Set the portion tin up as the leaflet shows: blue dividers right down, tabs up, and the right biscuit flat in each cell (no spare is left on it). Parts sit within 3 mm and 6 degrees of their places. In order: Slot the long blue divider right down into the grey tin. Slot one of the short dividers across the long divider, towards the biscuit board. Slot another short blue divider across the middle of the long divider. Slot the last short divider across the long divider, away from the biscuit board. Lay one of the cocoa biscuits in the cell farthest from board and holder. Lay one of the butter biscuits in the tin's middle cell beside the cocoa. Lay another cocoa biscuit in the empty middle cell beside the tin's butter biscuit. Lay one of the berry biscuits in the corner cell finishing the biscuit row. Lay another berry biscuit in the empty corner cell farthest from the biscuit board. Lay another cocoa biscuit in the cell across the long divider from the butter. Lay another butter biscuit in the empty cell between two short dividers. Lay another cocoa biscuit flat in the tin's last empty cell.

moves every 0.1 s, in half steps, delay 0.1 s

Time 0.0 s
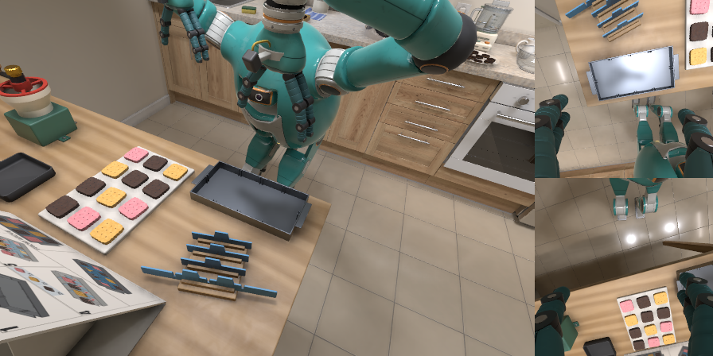C543 R448559436500600499579500439126t500425646i512574647m488574647e401520492 L506561363499600500421499562126t500575645i512426647m488426647e575528375

hold
B504503503
B514509510
B526518518
B536525525
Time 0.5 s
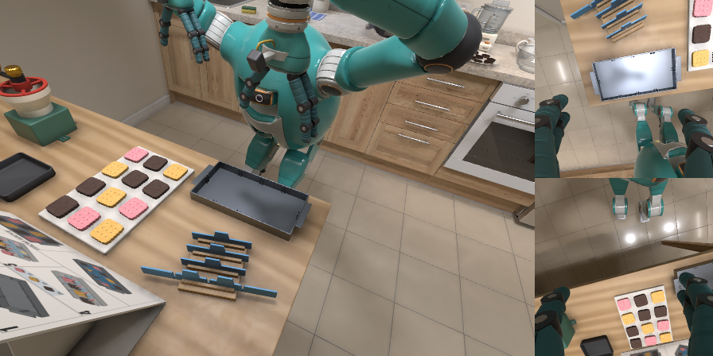C543 R449559432500600499580499440126t500425646i512574647m488574647e401520488 L508560360499600499420500560126t500575645i512426647m488426647e576528373

B543530530
B544530531
B539527528
B530521522
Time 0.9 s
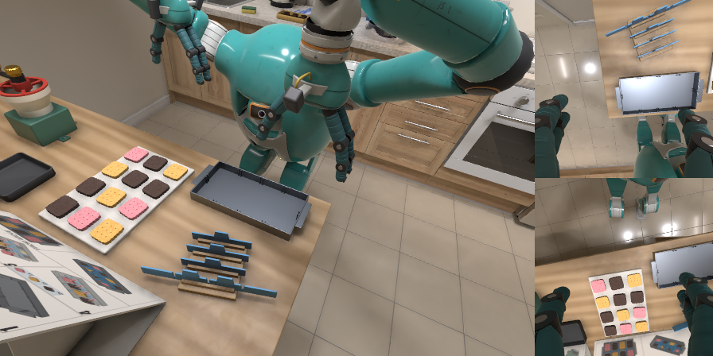C543 R454559402500600499585500447126t500425646i512574647m488574647e401520457 L519561335499600500415499553126t500575645i512426647m488426647e585528357

B518513513
hold
hold
hold
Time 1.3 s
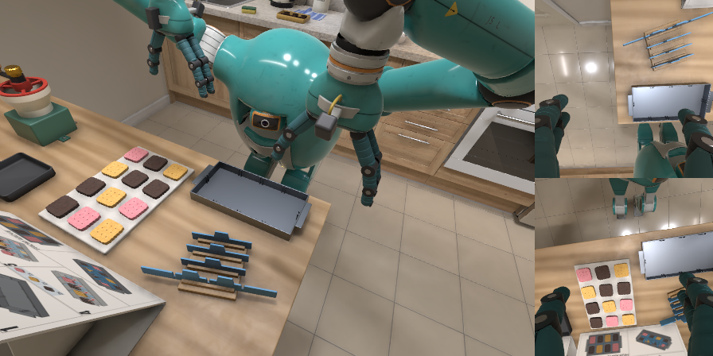C543 R457559392500600500587500450126t500425646i512574647m488574647e403520441 L524561327499600500414499550126t500575645i512426647m488426647e590528349

hold
hold
hold
hold
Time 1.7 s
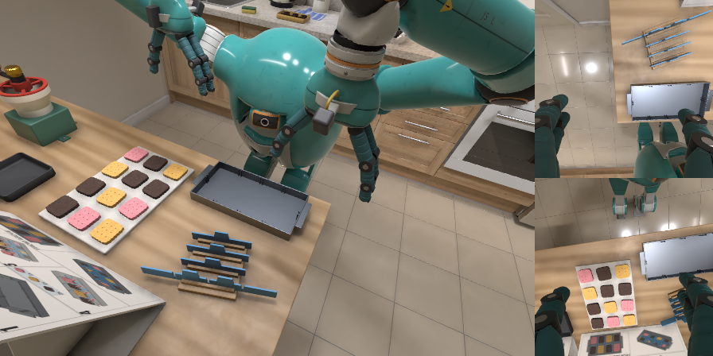C543 R456559393500600499587500450126t500425646i512574647m488574647e402520442 L523561328499600500414499550126t500575645i512426647m488426647e590528349

R499500516 L490508497500508500500t500497500i500503500m500503500
R501498534 L475518490498516500500t500489500i500511500m500511500
R503498558e483506530 L458530484498526498500t500488500i500512500m500512500
R505496580e477510536 L444540481498536498500t500490500i500511500m500511500
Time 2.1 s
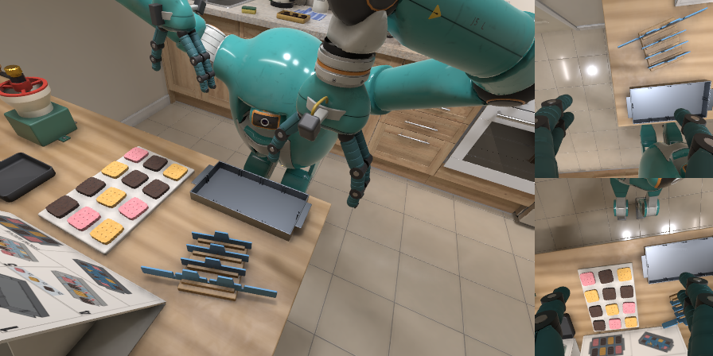C543 R457559398500600499587500450126t500425646i512574647m488574647e401520444 L520563327499600499418500557117t500568646i512434647m488434647e588528348

R505496598e474510549 L430550476496544498500t500493500i500511500m500511500
R506496604e475512551 L421554473496550498500t500494500i500511500m500511500
R505496600e480510548 L419558471496552498500t500494500i500511500m500511500
R504496586e484510540 L419558471496552498500t500494500i500511500m500511500
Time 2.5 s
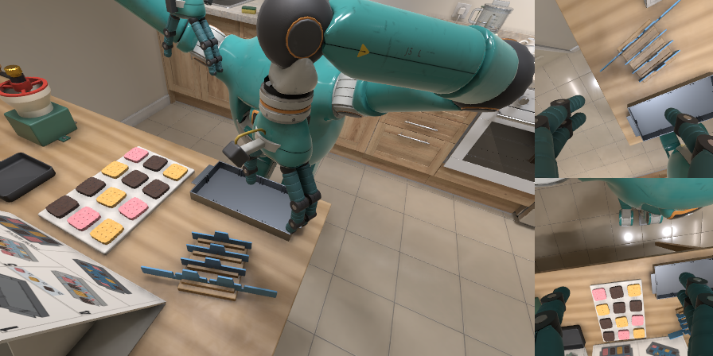C543 R458559418500600498587499450126t500425646i512574647m488574647e396522453 L505574321501600497442503581093t500558646i512447647m488447647e576529344

R504496564e488510523 L421558469494552499500t500493500i500511500m500511500
R502498540e491508513 L419558469494552499500t500492500i500511500m500511500
R502500520 L419558471496552498500t500491500i500512500m500512500
R501500506 L423556473496552498500t500491500i500512500m500512500
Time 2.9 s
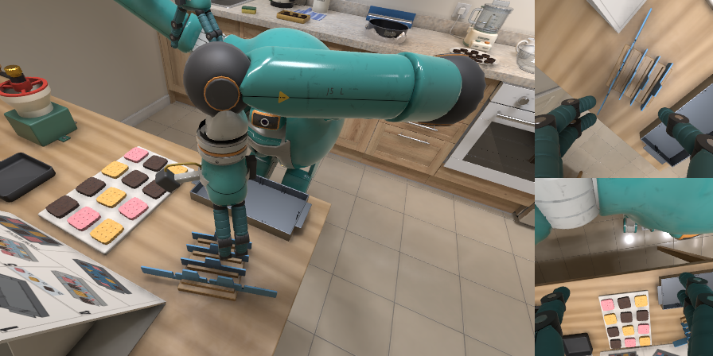C543 R458558430500600499587500450126t500425646i512574647m488574647e394524460 L487586315501600493477507597071t500549646i512461647m488461647e560534339

L431554474496548498500t500491500i500512500m500512500
L444548479496540500500t500491500i500513500m500513500
L467540489496530500500t500489500i500513500m500513500
L488530495496520500500t500488500i500513500m500513500
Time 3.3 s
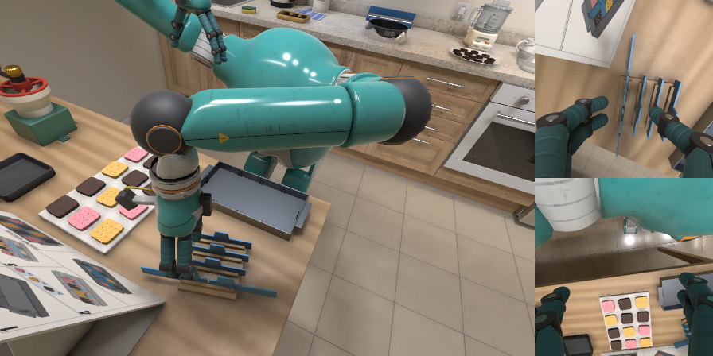C543 R458558431500600499587500450126t500425646i512574647m488574647e394524460 L474597310499600491509509599045t500538646i512475647m488475647e546541337

L498516500498510502500t500487499i500506499m500506499
Lt500487499i500505499m500505499e502496500
L500500500500500500500t500487500
Lt500493498i500507498m500507498
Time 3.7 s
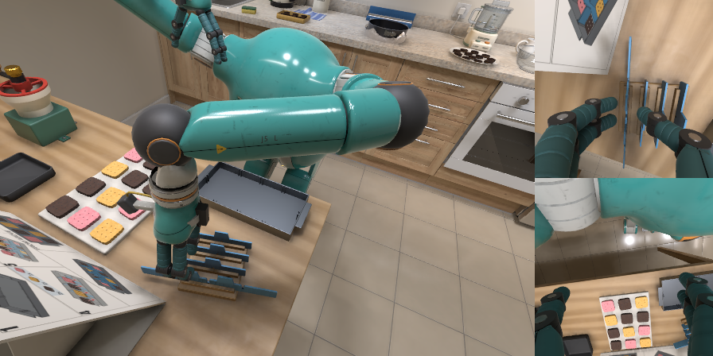C543 R458558431500600499587500450126t500425646i512574647m488574647e394524460 L473600310498599490516511598020t500522645i512485646m488485646e545543336

Lt500498500i500501500m500501500
Lt500494498i500503499m500503499
Lt500498501i500498501m500498501
Lt500494498i500504499m500504499
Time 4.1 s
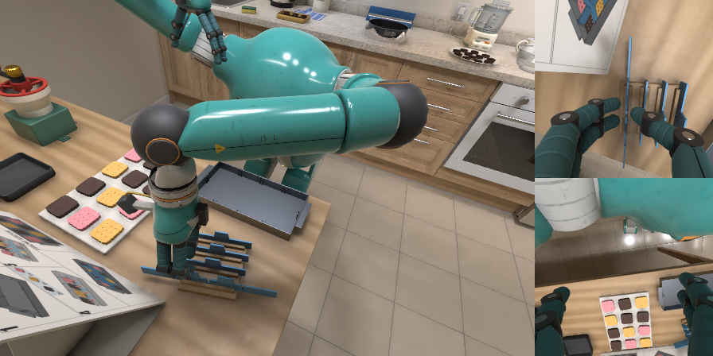C543 R458558431500600499587500450126t500425646i512574647m488574647e394524460 L473600310499599490516510598010t500515644i512488646m488488646e545542337

Lt500486494i500511496m500511496
Lt500501501i500498501m500498501
hold
hold
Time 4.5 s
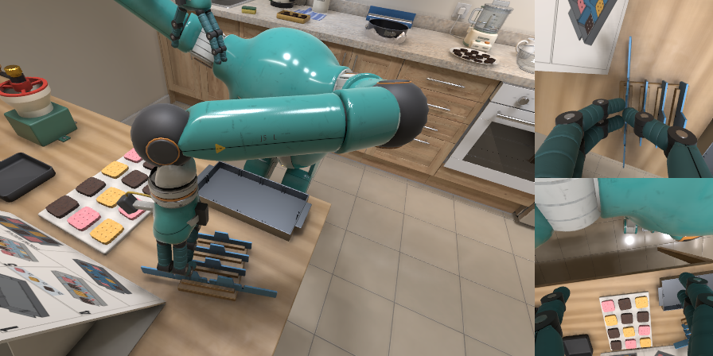C543 R458558431500600499587500450126t500425646i512574647m488574647e394524460 L473600310499599490516510598001t500509643i512491645m488491645e545542337

L502510500
L502522500
L502532500500498500500
L500536498
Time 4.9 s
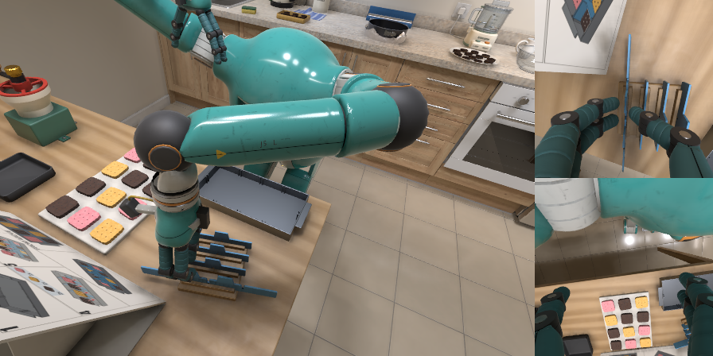C543 R458558431500600499587500450126t500425646i512574647m488574647e394524460 L473603310499599490516510598011t500515645i512487647m488487647e545543336

L500534500
L500530502
L500526500
L500520498
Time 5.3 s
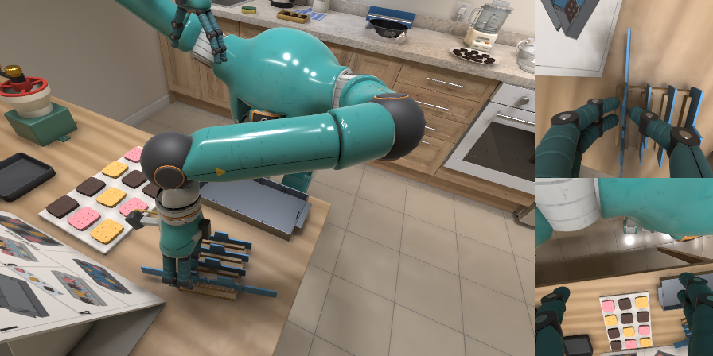C543 R458558431500600499587500450126t500425646i512574647m488574647e394524460 L473610310499599490515510598011t500515645i512487647m488487647e545546335

L500512500
hold
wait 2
Lt500495500i500505500m500505500
hold
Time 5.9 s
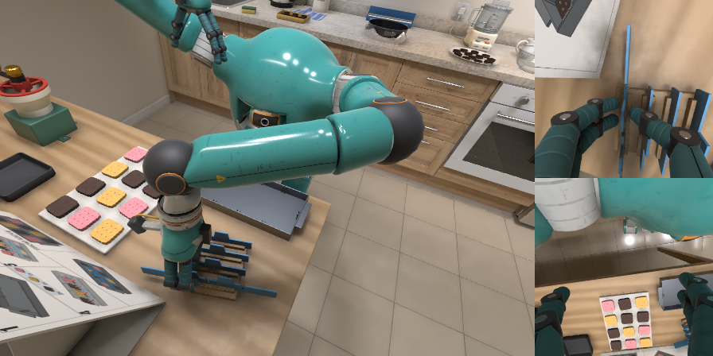C543 R458558431500600499587500450126t500425646i512574647m488574647e394524460 L473612310499599490515511598011t500515645i512487647m488487647e545548335

Lt500495500i500505500m500505500
Lt500495500i500505500m500505500
L500492500t500497500i500503500m500503500
L500480500t500494497i500504498m500504498
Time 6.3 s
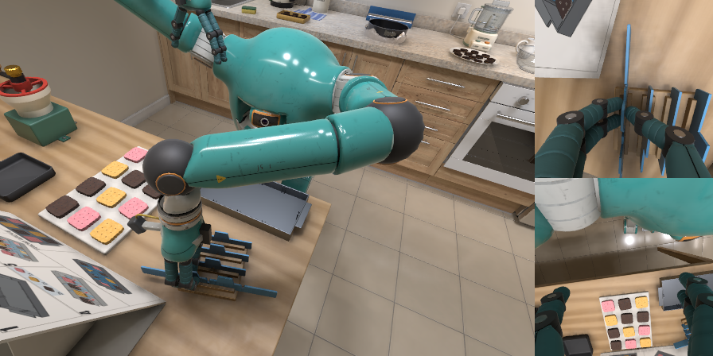C543 R458558431500600499587500450126t500425646i512574647m488574647e394524460 L473612310499599490515510598001t500509646i512491647m488491647e545548335

L500462500t500489493i500509495m500509495e501478508
L500442500t500485491i500512494m500512494e499472510
L505436516500502500500i500511495e511468511
L514444545500506500500e525466510
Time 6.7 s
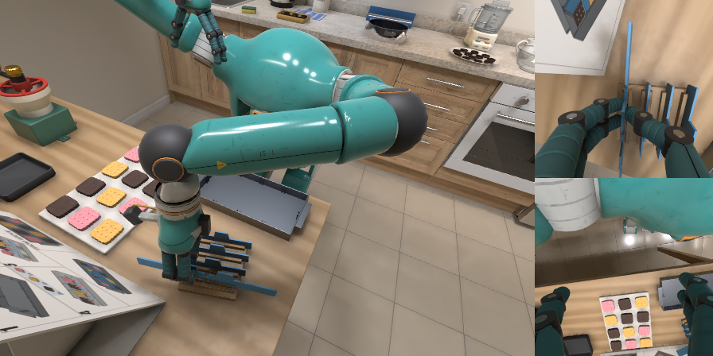C543 R458558431500600499587500450126t500425646i512574647m488574647e394524460 L473605310499599490515510598000t500508645i512493646m488493646e545544336

L521462572500508500500t500486493e537472507
L526484590500510500500e539474506
L529500598502512500500
L529506602502514500500
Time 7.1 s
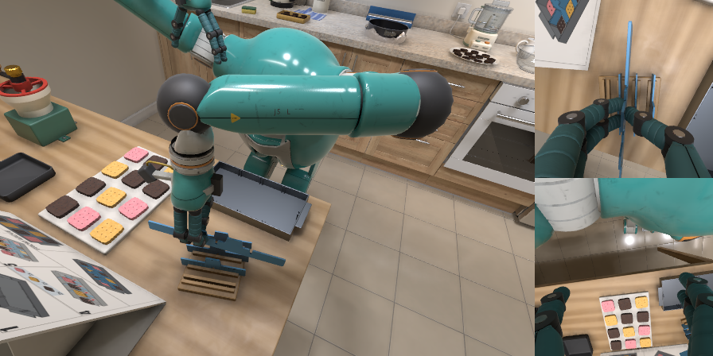C543 R458558431500600499587500450126t500425646i512574647m488574647e394524460 L477596323497599489520511597000t500508644i512493646m488493646e552538337

L529504602502514500500
L529504600502512498500e519482508
L529504600502512498500e511478511
L529504602502512500500
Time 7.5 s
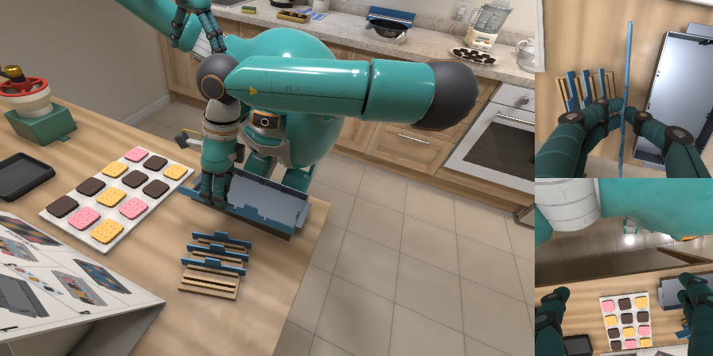C543 R458558431500600499587500450126t500425646i512574647m488574647e394524460 L484598345497599490530511595000t500508644i512493646m488493646e559534339

L527508592502512500500
L523518578502510500500
L515524555502508500500
L507528528500508500500
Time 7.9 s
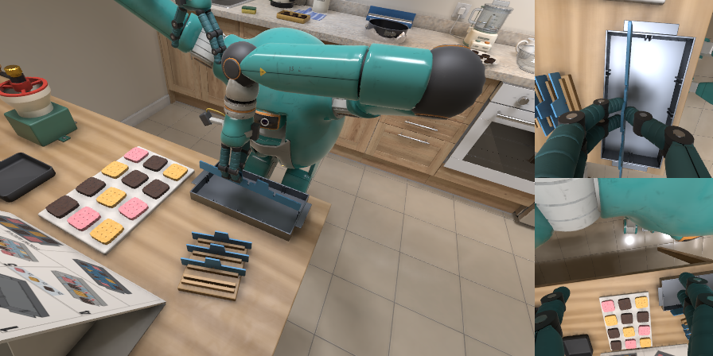C543 R458558431500600499587500450126t500425646i512574647m488574647e394524460 L489600364496599490538511592000t500508644i512493646m488493646e559532340

L501522508
L502512502
L500502500502500500500
hold
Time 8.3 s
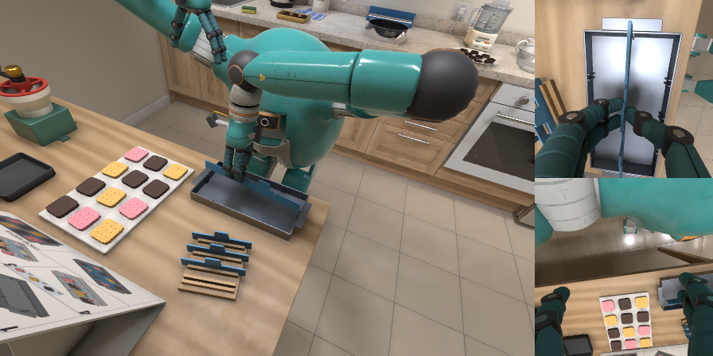C543 R458558431500600499587500450126t500425646i512574647m488574647e394524460 L490604368495599490541511591000t500508644i512493646m488493646e557533340

hold
L498504500495500494500
L498510498493498491500
L498512500491498491500
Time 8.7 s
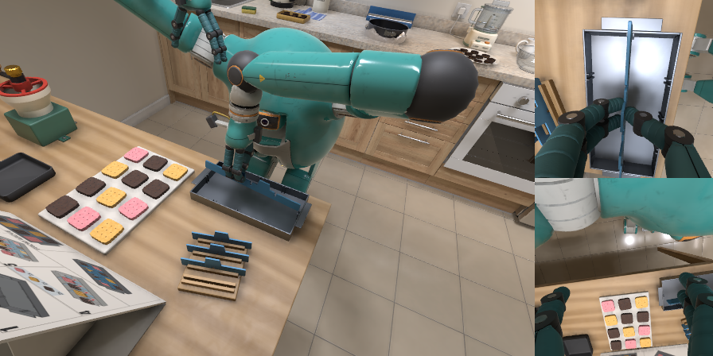C543 R458558431500600499587500450126t500425646i512574647m488574647e394524460 L490605368497599490541511591000t500508644i512493646m488493646e556533340

L498510500493500493500
L500506500495500494500
hold
hold
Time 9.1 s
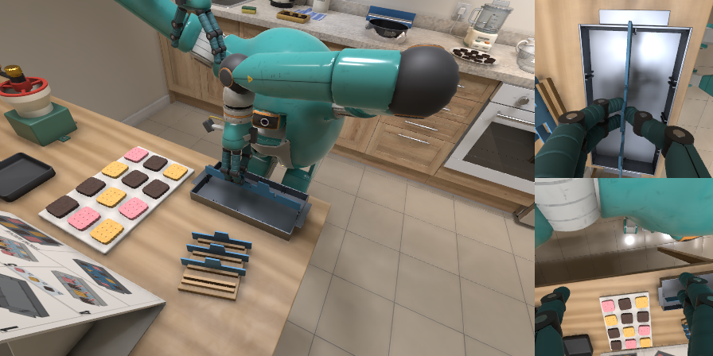C543 R458558431500600499587500450126t500425646i512574647m488574647e394524460 L490607368503599485541513590000t500508644i512493646m488493646e551532340

hold
L500502500m500512494
L500506502e498496502
L500510502
L500510502
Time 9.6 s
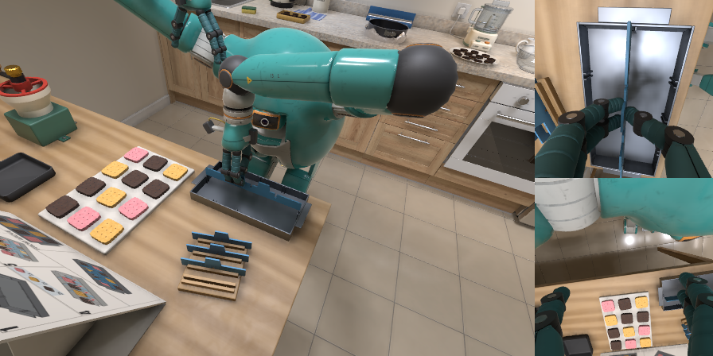C543 R458558431500600499587500450126t500425646i512574647m488574647e394524460 L490608368503599485541513590000t500508644i512493646m488493646e551532341

L500510500
L500510500
L500510500
L500510500
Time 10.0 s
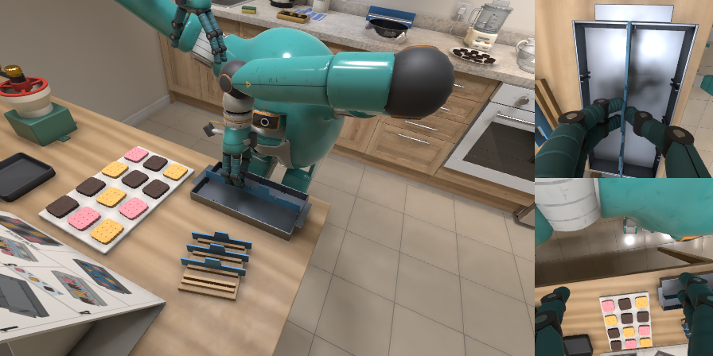C543 R458558431500600499587500450126t500425646i512574647m488574647e394524460 L490610368503599485541513590000t500508644i512493646m488493646e550533340

L500510500
L500510500
L500510500
L500510500
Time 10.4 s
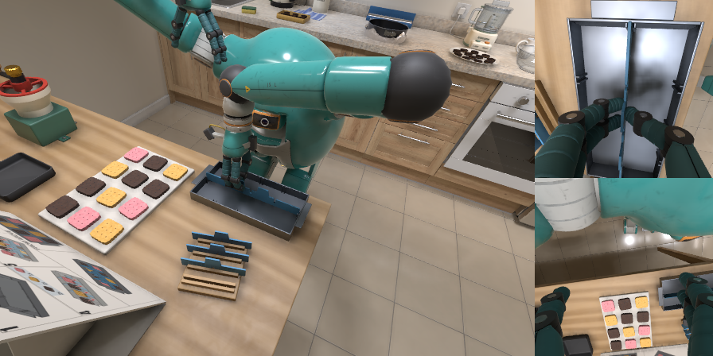C543 R458558431500600499587500450126t500425646i512574647m488574647e394524460 L490612368503599485541513590000t500508644i512493646m488493646e549534340

L500510500
L500510500
L500510502
L500508500
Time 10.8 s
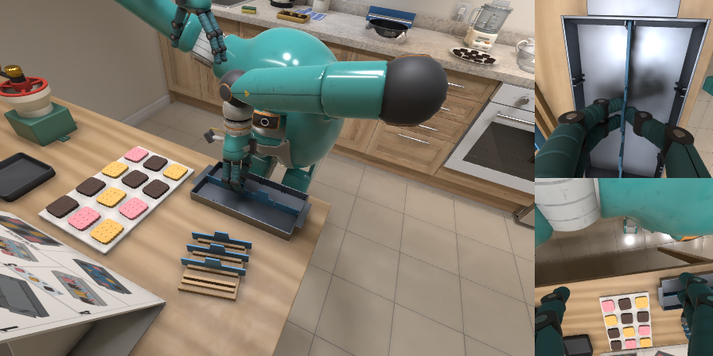C543 R458558431500600499587500450126t500425646i512574647m488574647e394524460 L490614368503599485541513590000t500508644i512493646m488493646e549535339

L500506500
hold
hold
L500500500
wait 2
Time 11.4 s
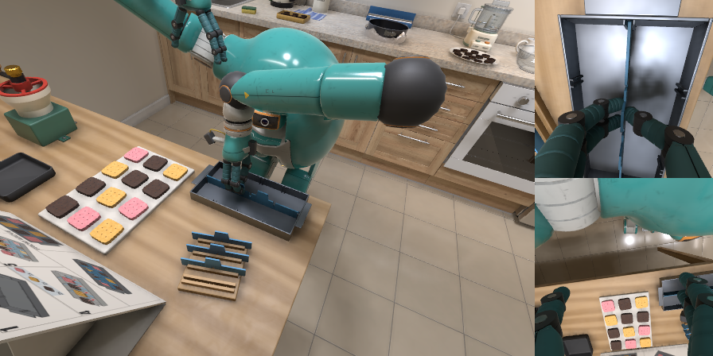C543 R458558431500600499587500450126t500425646i512574647m488574647e394524460 L490615368503599485541513590000t500508644i512493646m488493646e548535339

hold
Lt500488495i500509496m500510495
L500502500t500495498i500504498m500504498
L500504500t500501500i500499500m500499500
Lt500502500i500498500m500498500
Lt500503500i500497500m500497500
Lt500504500i500497500m500497500
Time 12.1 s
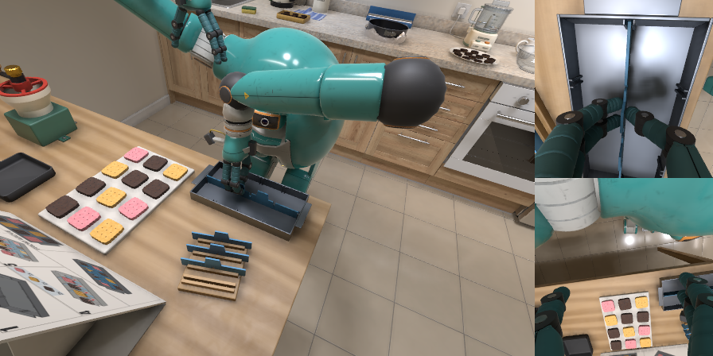C543 R458558431500600499587500450126t500425646i512574647m488574647e394524460 L490615368503599485541513590002t500510645i512491646m488491646e548535339

Li500497500
Li500497500m500497500
Lt500502500
Li500498500
hold
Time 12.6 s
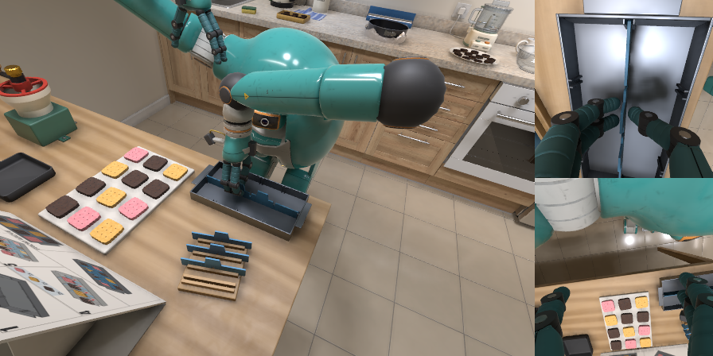C543 R458558431500600499587500450126t500425646i512574647m488574647e394524460 L490615368503599485541513590010t500514645i512487646m488487646e548536339

L500488500
L500474500m500499500
L498454496
L497438488
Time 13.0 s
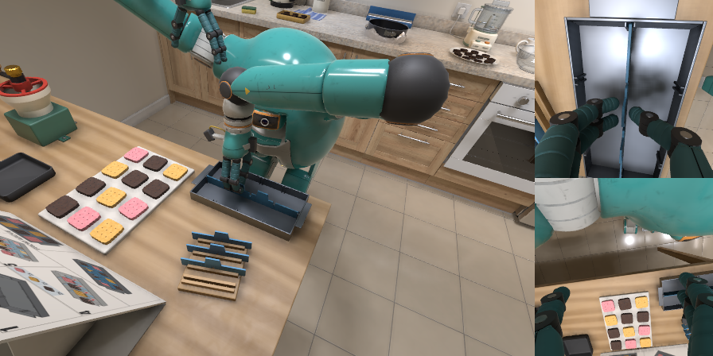C543 R458558431500600499587500450126t500425646i512574647m488574647e394524460 L490612368503599485541513590011t500515645i512486646m488486646e549534339

L486446461500494502500
L475468428502490504500
L469486406502488504500e511512493
L467492401502486504500e503512494
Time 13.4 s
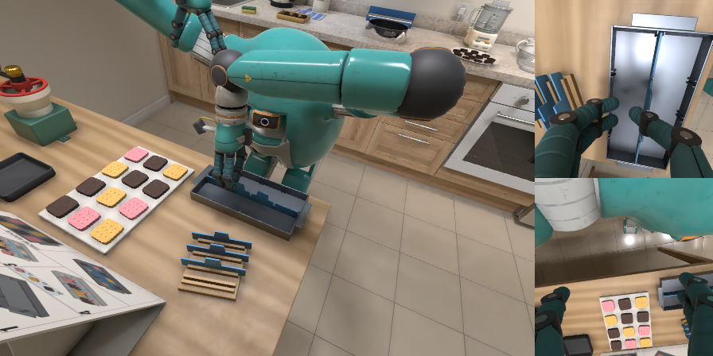C543 R458558431500600499587500450126t500425646i512574647m488574647e394524460 L486602357502599486536512592011t500515645i512486646m488486646e553533340

L467494403500486504500
L467496403500486504500
L467494403500486504500
L467494405500486504500
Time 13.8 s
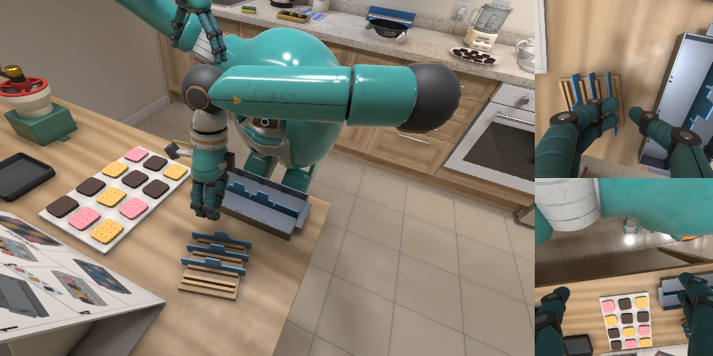C543 R458558431500600499587500450126t500425646i512574647m488574647e394524460 L479601336500599488526511596011t500515645i512486646m488486646e553536338

L470496414500488504500e472510499
L475502426500490504500
L483510451500492504500
L494520476500494502500
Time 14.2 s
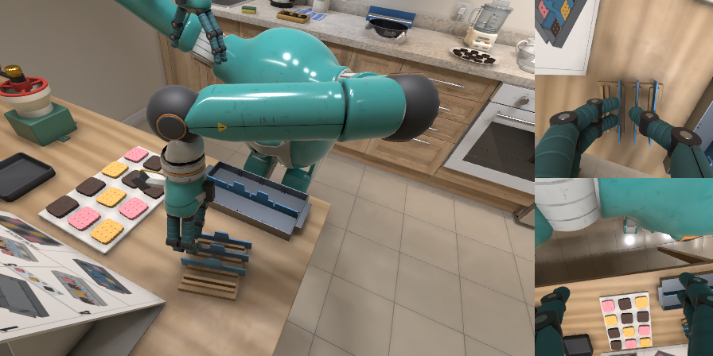C543 R458558431500600499587500450126t500425646i512574647m488574647e394524460 L473600319499599490517510598011t500515645i512486646m488486646e547540337

L497516492
hold
hold
L500500502
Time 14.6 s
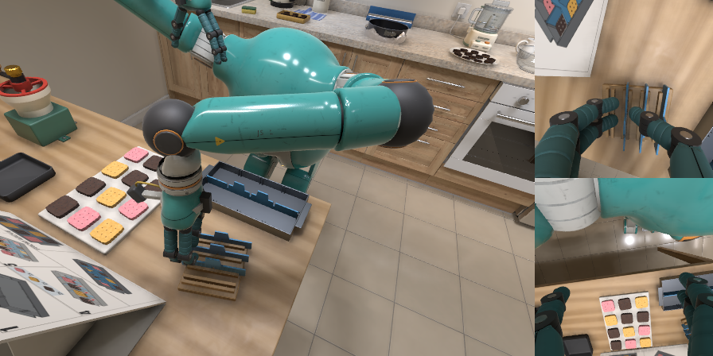C543 R458558431500600499587500450126t500425646i512574647m488574647e394524460 L473603317499599490515510598011t500515645i512486646m488486646e546542336

hold
L500510500500498500500
L500524500
L500534502
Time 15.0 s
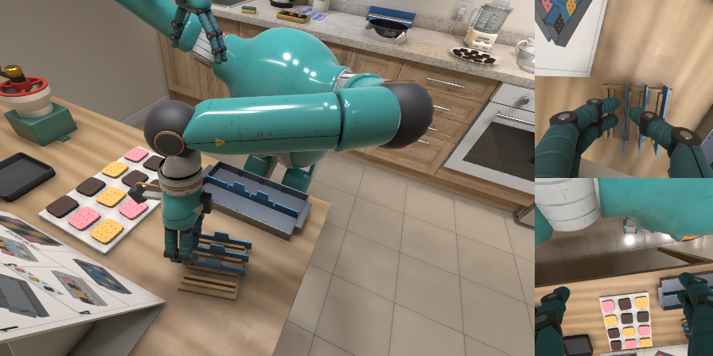C543 R458558431500600499587500450126t500425646i512574647m488574647e394524460 L473604317499599490514510598011t500515645i512486646m488486646e546542336

L500534500
L500532500
L500528500
L500518502
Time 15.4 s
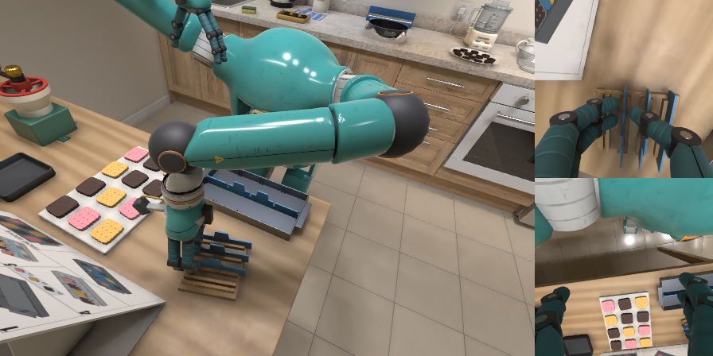C543 R458558431500600499587500450126t500425646i512574647m488574647e394524460 L473611317499599490514510598011t500515645i512486646m488486646e546545335

hold
L500500500
hold
hold
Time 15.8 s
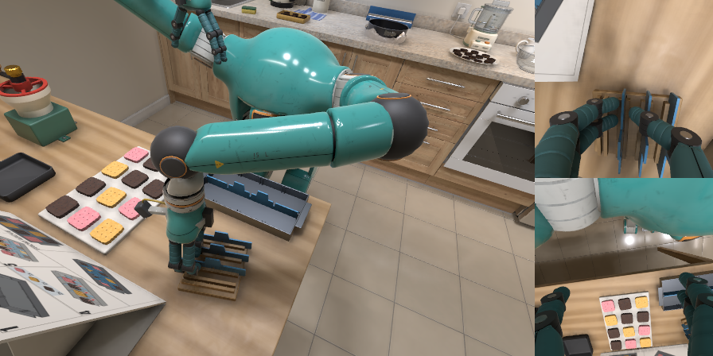C543 R458558431500600499587500450126t500425646i512574647m488574647e394524460 L473613318499599490514511598011t500515645i512486646m488486646e546546335

Lt500499500i500501500m500502500
Lt500496500i500504500m500504500
hold
Lt500496500i500504500m500504500
Lt500496500i500504500m500504500
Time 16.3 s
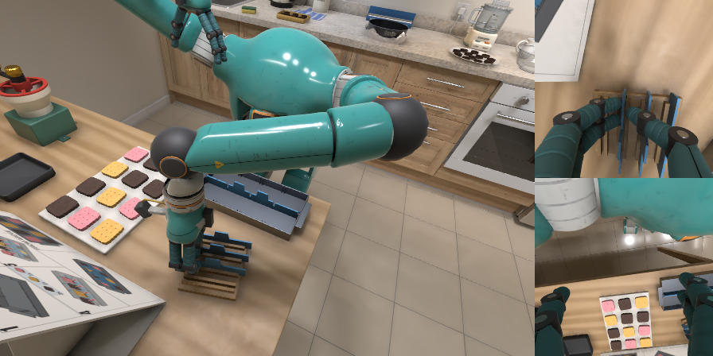C543 R458558431500600499587500450126t500425646i512574647m488574647e394524460 L473613318499599490514510598005t500511645i512489646m488489646e546546335

Li500504500m500504500
Li500504500m500505500
Li500501499m500501499
Lt500492496i500505497m500505497
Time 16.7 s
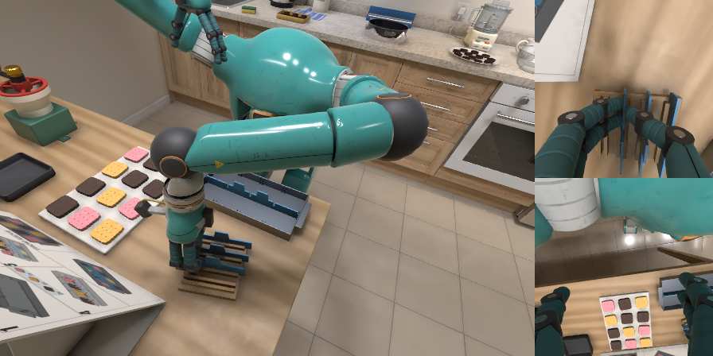C543 R458558431500600499587500450126t500425646i512574647m488574647e394524460 L473613318499599490514511598000t500510645i512492647m488492647e546546335

Lt500486493i500509495m500509495
Lt500485492i500511495m500511495
L500488500t500486493
L500472500
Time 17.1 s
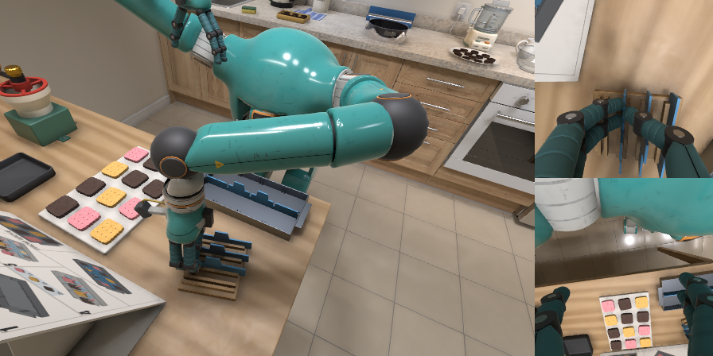C543 R458558431500600499587500450126t500425646i512574647m488574647e394524460 L473613318499599490514510598000t500508644i512493646m488493646e546546335

L500448500e505474510
L500430504500502502500m500511495e503466512
L504436526500518500500
L511456551500540500500
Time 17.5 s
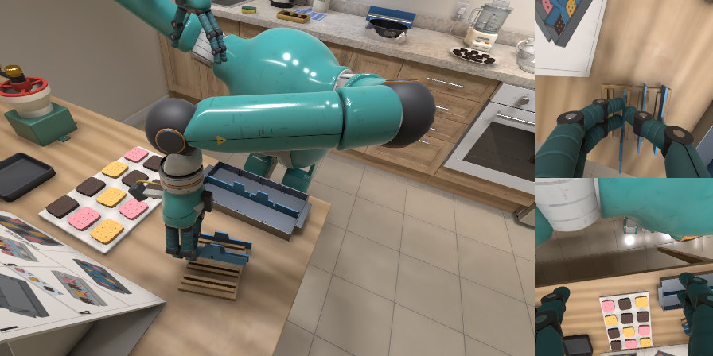C543 R458558431500600499587500450126t500425646i512574647m488574647e394524460 L473601318498599490516511598000t500507644i512493646m488493646e547542336

L516482567500554500500
L519496573500560500500
L519504577500560498500e528492501
L517506577502560498500
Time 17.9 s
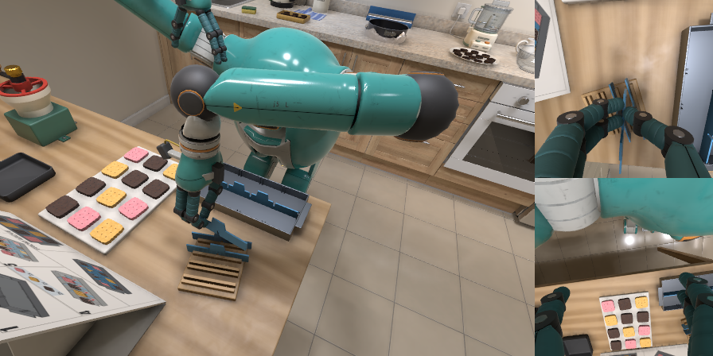C543 R458558431500600499587500450126t500425646i512574647m488574647e394524460 L476598333494599490553511584000t500507644i512493646m488493646e553539337

L517504577502560500500
L519506575502560500500
L519506575502560500500
L517506577502560500500e506498501
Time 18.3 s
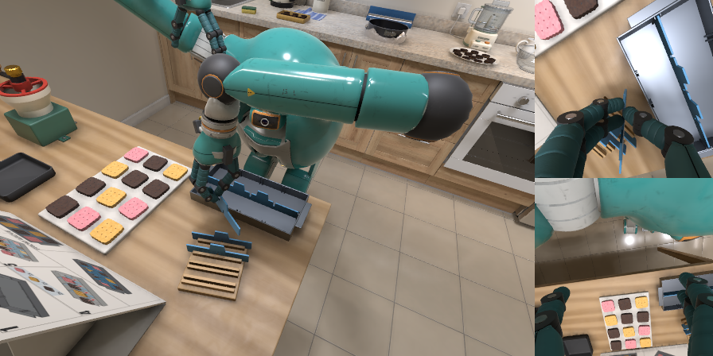C543 R458558431500600499587500450126t500425646i512574647m488574647e394524460 L480599349491599494585511552000t500507644i512493646m488493646e557538337

L517504577500560500500e502496502
L517504575500560500500e498498500
L517506575502560500500e492500501
L517508575502560498500
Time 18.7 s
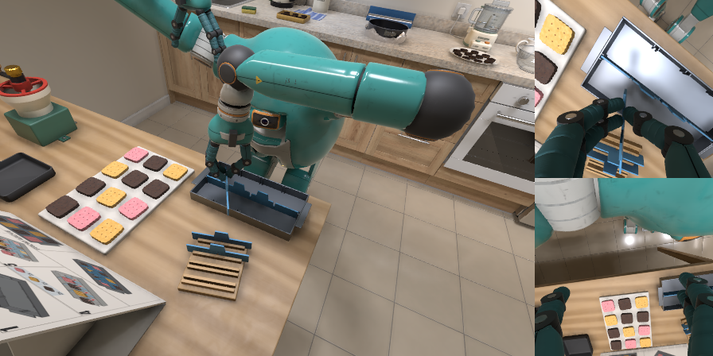C543 R458558431500600499587500450126t500425646i512574647m488574647e394524460 L484600366489599498599511510000t500507644i512493646m488493646e558538337

L514512565502558498500
L513520553502556500500
L509528533502544500500
L503526514500530500500
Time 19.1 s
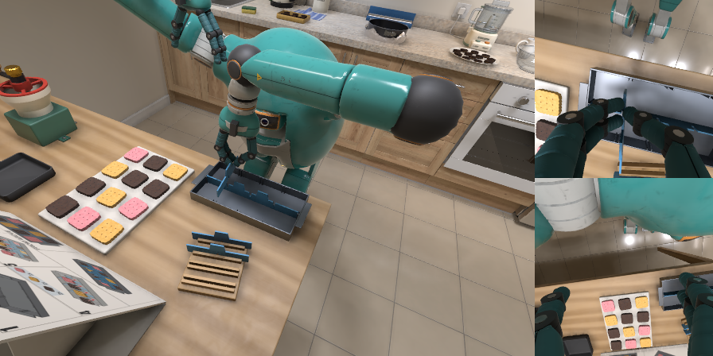C543 R458558431500600499587500450126t500425646i512574647m488574647e394524460 L487604379490599503594511469000t500507644i512493646m488493646e555540336

L500518504500516500500
hold
hold
L500500498500500500500
hold
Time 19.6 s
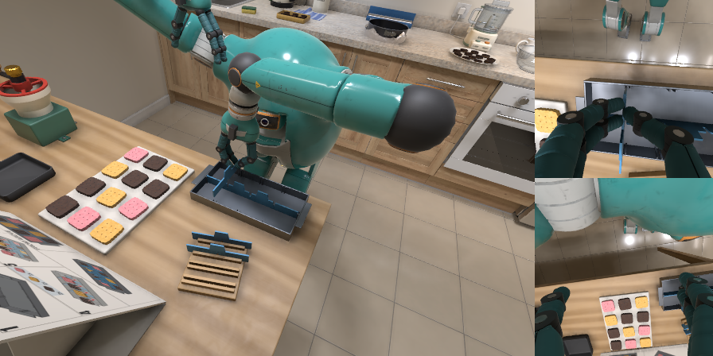C543 R458558431500600499587500450126t500425646i512574647m488574647e394524460 L487607380490599504591511459000t500507644i512493646m488493646e554542335

hold
L500504500498500500500
L500508500496500498500
L500510502
